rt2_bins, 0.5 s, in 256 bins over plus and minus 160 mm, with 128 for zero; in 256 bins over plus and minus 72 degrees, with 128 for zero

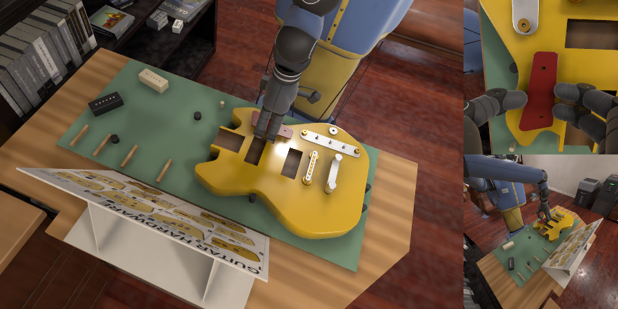R 665 91 73, -1 0 -100, 98 21 -1, 32, tips 0 -29 159, 15 26 160, -15 26 160. Base. Camera 1154 244 716, -47 -24 -85, -56 82 8

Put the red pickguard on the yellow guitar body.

0 130 128 123 128 128 128 225 128 128 128 128 128 128 128 128 128 128 128 128
